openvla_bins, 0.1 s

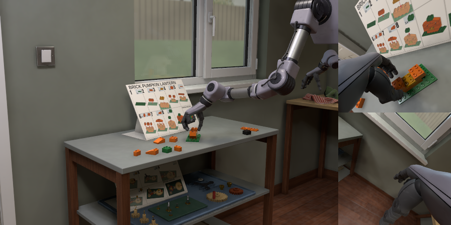R 896 -156 2379, 0 98 18, -64 -14 75, 96, tips 15 -12 123, 26 105 124, 5 106 125, -16 106 122, -40 102 103. L 119 77 1863, -1 98 18, 98 4 -19, 40, tips 15 -19 124, 23 -74 125, 5 -74 125, -12 -42 58, -27 -39 53. Base. Camera 477, 0 -98 -18

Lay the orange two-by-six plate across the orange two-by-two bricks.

128 128 128 128 128 128 255 128 128 128 128 128 128 128 128 128 128 128 128 128 128 128 133 119 130 128 136 130 105 128 128 128 128 130 128 128 128 128 128 128 130 128 128 128 128 128 128
